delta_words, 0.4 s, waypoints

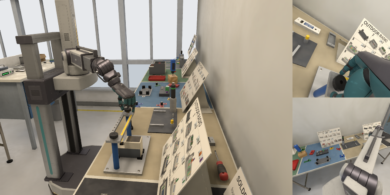R -103 416 998, -2 100 0, 89 1 -45, 23, tips 15 17 122, 15 77 123, 6 35 84, -8 31 78, -18 32 70. Base. Camera 587, -1 34 94, 100 3 0

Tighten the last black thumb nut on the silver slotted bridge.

R near 1 tipaway 1 ccw 41 tipright 1 close 15t500511500i500488500m500501503r500500500l500500501 B500500500
